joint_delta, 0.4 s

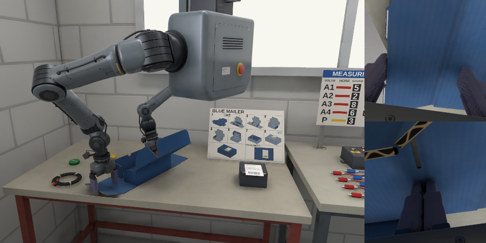R joints 69 13 -116 66 -66 9 -40, 402 -133 19, -34 -3 -94, 8 -100 0, 7. L joints 73 39 -123 98 -46 -16 -32, 382 221 26, 0 -5 -100, 5 -100 5, 91. Torso joints 572. Base. Camera -551 823 599, 62 -74 -26, -77 -64 0

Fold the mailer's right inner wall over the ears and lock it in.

R485499493496514491499499 L537471514534444501568460 T498 B500500500
